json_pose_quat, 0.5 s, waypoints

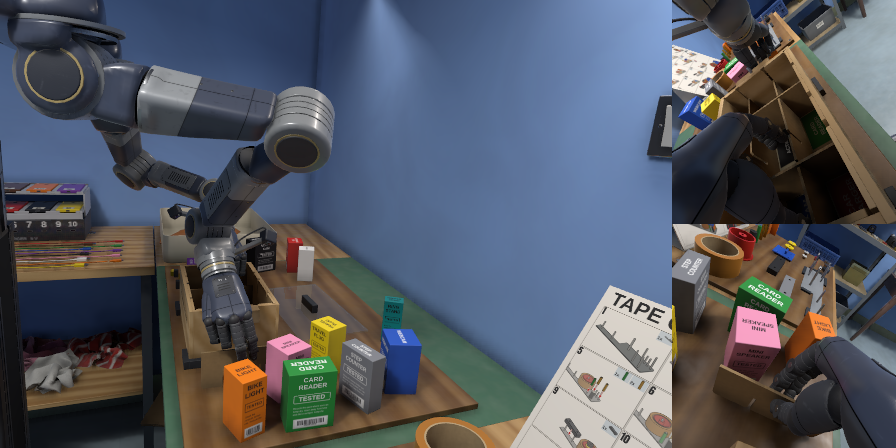R 322 -208 71, 20 -8 -98, -6 -100 7, 0, tips 15 40 124, 24 53 125, 5 53 125, -9 40 59, -21 40 54. L 313 61 78, -2 -12 -99, -5 99 -12, 86, tips 15 4 124, 23 -97 125, 6 -97 125, -10 -40 64, -21 -39 58. Base. Camera 172 -905 462, 38 90 -22, 92 -38 8
{"right": {"position": [0.322, -0.208, 0.071], "rotation": [0.037, 0.994, -0.024, 0.103], "gripper": 0.000, "thumb": [0.015, 0.040, 0.124], "index": [0.024, 0.053, 0.125], "middle": [0.005, 0.053, 0.125], "ring": [-0.009, 0.040, 0.059], "little": [-0.021, 0.040, 0.054]}, "left": {"position": [0.313, 0.061, 0.078], "rotation": [0.012, 0.027, -0.998, 0.058], "gripper": 0.086, "thumb": [0.015, 0.004, 0.124], "index": [0.023, -0.097, 0.125], "middle": [0.006, -0.097, 0.125], "ring": [-0.010, -0.040, 0.064], "little": [-0.021, -0.039, 0.058]}, "base": [0.000, 0.000, 0.000]}

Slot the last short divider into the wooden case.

{"right": {"position": [0.322, -0.207, 0.154], "rotation": [0.038, 0.993, -0.033, 0.103], "thumb": [0.016, 0.054, 0.119], "index": [0.022, 0.045, 0.122], "middle": [0.006, 0.047, 0.121], "ring": [-0.010, 0.041, 0.057], "little": [-0.021, 0.041, 0.052]}, "left": {"position": [0.319, 0.071, 0.159], "rotation": [0.011, 0.057, -0.997, 0.055], "ring": [-0.010, -0.040, 0.066], "little": [-0.021, -0.039, 0.059]}}
